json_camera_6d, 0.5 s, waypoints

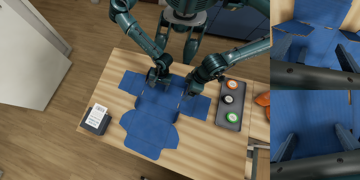R 133 -17 740, 2 52 86, -93 -30 21, 82. L 256 2 630, -9 43 90, -34 83 -44, 92. Base. Camera 1583, -11 -31 -94
{"right": {"position": [0.133, -0.017, 0.740], "rotation": [-0.367, 0.801, -0.474, -0.930, -0.304, 0.208], "gripper": 0.082}, "left": {"position": [0.256, 0.002, 0.630], "rotation": [0.936, 0.344, -0.075, -0.341, 0.832, -0.437], "gripper": 0.092}, "base": [0.000, 0.000, 0.000]}

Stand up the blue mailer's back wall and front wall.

{"right": {"position": [0.134, -0.015, 0.752], "rotation": [-0.356, 0.813, -0.461, -0.934, -0.297, 0.199], "gripper": 0.082}, "left": {"position": [0.249, 0.021, 0.621], "rotation": [0.905, 0.408, -0.117, -0.415, 0.792, -0.448], "gripper": 0.051}, "base": [0.000, 0.000, 0.000]}
